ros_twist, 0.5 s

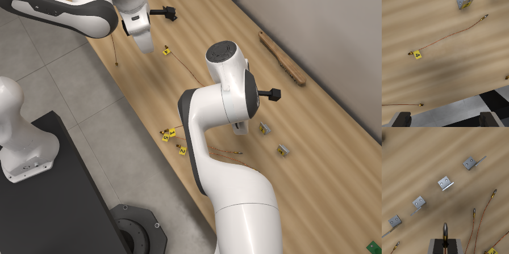R 704 -37 154, 20 -16 -97, -61 -79 0, 4. L 590 328 211, 7 -6 -100, -33 -94 3, 80. Camera 402 -320 954, 16 37 -91, 83 -55 -8

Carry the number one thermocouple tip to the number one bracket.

right_twist: {linear: {x: 0.008, y: -0.061, z: -0.090}, angular: {x: -0.06, y: -0.11, z: 0.65}}
right_gripper: {position: 0.000}
left_twist: {linear: {x: 0.000, y: 0.000, z: 0.000}, angular: {x: 0.00, y: 0.00, z: 0.00}}
left_gripper: {position: 0.080}
